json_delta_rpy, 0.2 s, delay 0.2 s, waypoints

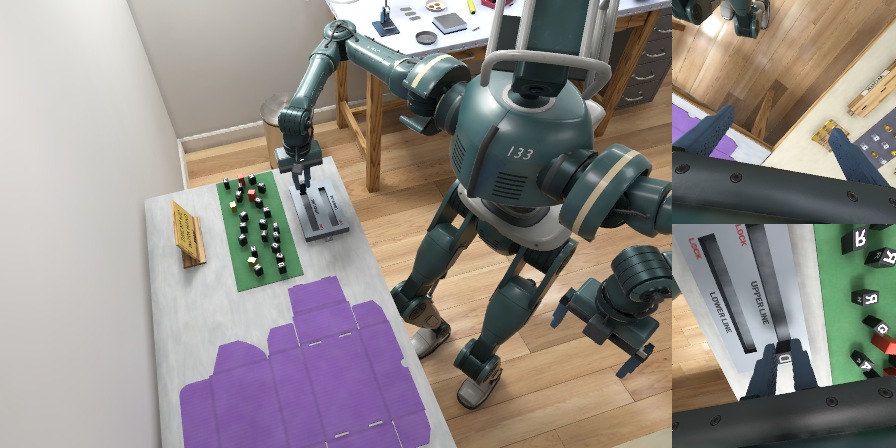R 310 -407 64, 0 0 -100, 91 -42 0, 17. L 292 356 240, 0 0 -100, 0 100 0, 110. Base. Camera 835 390 1031, -40 -50 -77, -75 66 -4

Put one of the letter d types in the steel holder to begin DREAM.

{"right": {"position": {"x": 0.0, "y": 0.0, "z": -15.0}, "rotation": {"roll": 0.0, "pitch": 0.0, "yaw": -0.3}, "grip": 0.08}, "left": {"position": {"x": -0.1, "y": 0.0, "z": 0.0}}, "base": {"forward": -0.1, "left": -0.1, "turn_left": 0.0}}
